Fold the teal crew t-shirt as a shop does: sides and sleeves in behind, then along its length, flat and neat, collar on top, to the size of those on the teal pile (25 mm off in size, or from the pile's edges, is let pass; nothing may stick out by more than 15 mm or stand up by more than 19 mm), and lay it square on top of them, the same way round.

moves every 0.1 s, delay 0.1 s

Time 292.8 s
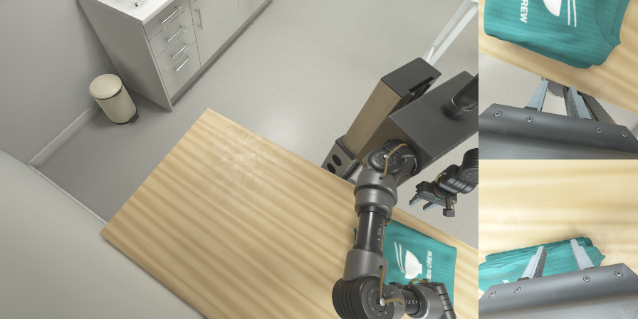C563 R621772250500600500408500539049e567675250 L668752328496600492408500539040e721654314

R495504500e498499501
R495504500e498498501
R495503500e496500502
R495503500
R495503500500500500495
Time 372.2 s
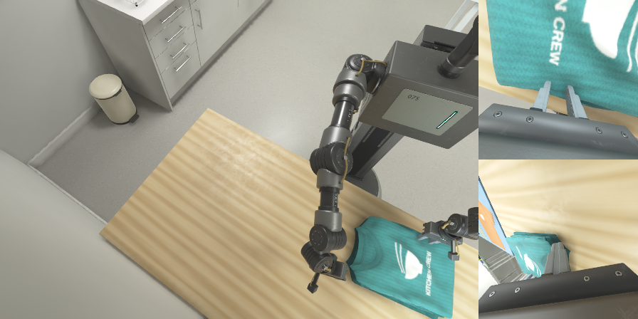C563 R586764267553582478424557532000e571691347 L683780302500600500408500539030e734680288

L499474500
L493473502
L486484506
L477492509
L472495510
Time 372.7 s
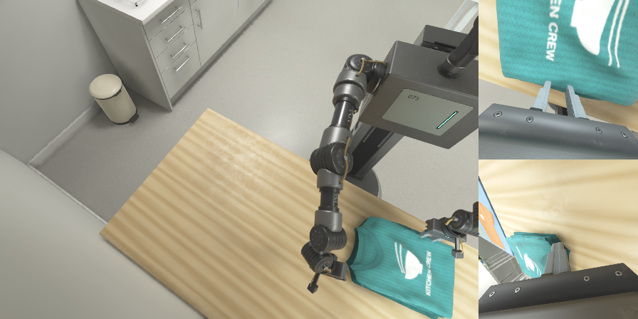C563 R586764267552582478424557532000e571691347 L678771303500600500408500539030e730674289

L469496510
L470498511e467498501
L474500510e470498502
L480501508
L489501504
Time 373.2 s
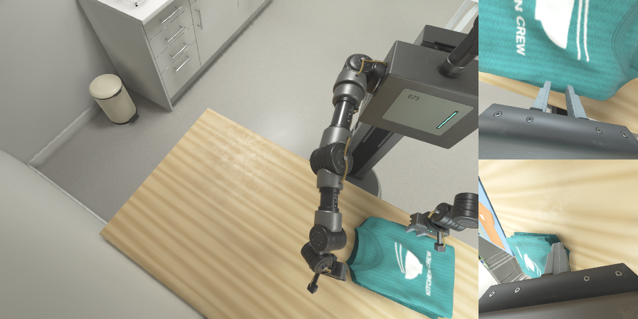C563 R586764267553582478424557532000e571691347 L666770308500600500408500539030e718673289

hold
L500500500
hold
hold
L499501500
L500504500
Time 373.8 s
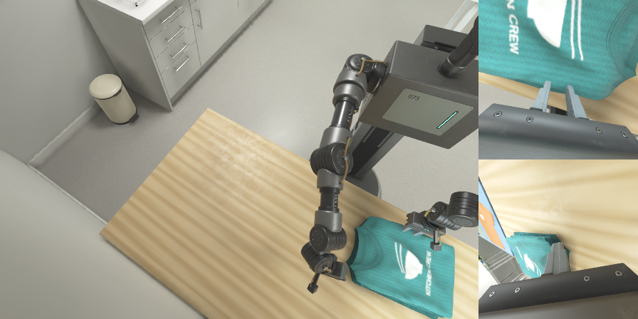C563 R586764267552582478424557532000e571691347 L664770308500600500408500539030e715673289

L500506500
L500506500
L500506500
L500506500
L500506500
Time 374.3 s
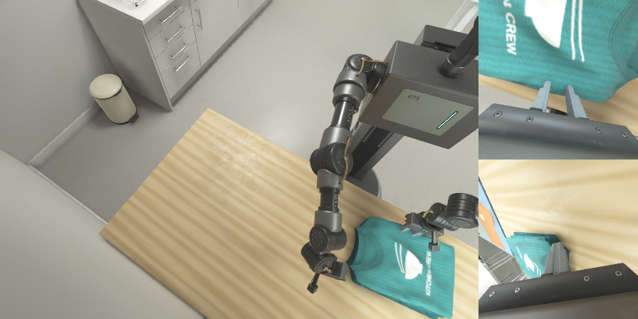C563 R586764267552582478424557532000e571691347 L664773308500600500408500539030e714676289

L500506500
L500506501
L500506501
L500506500
L500507500
